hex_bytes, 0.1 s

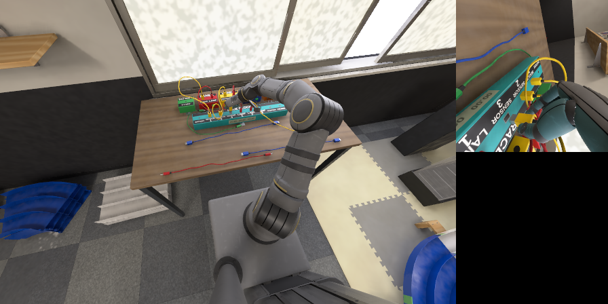R 13 541 606, -7 86 50, -98 2 -18, 5, tips 12 27 105, 13 51 105, 5 38 53. Base. Camera 625, 0 85 53, 100 0 0

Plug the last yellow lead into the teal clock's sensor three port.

80880080E81280081EFFF800800800800800800800800800800800800
